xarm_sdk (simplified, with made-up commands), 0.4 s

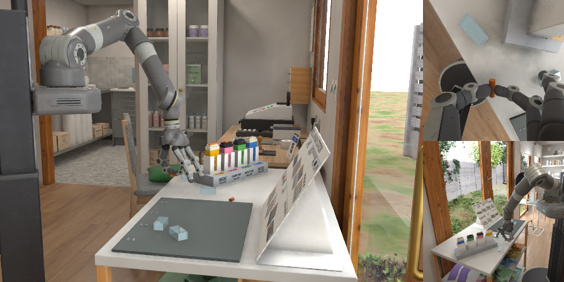R 433 -17 46, 4 -8 -100, 50 -86 9, 5, tips 0 -17 158, 30 100 174, 0 11 160, -30 100 174. Base. Camera -69 -1455 438, 41 90 -17, 91 -41 1
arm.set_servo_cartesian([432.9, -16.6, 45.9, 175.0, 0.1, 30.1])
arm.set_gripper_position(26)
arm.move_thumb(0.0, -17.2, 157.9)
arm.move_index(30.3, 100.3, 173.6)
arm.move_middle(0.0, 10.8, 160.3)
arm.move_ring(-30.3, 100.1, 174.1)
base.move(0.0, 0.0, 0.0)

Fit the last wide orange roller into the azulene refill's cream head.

arm.set_servo_cartesian([447.3, -13.6, 97.1, 175.0, -0.5, 29.2])
arm.set_gripper_position(0)
arm.move_thumb(0.0, -14.7, 156.1)
arm.move_index(30.3, 100.1, 173.7)
arm.move_middle(0.0, 6.0, 158.0)
arm.move_ring(-30.3, 100.0, 174.2)
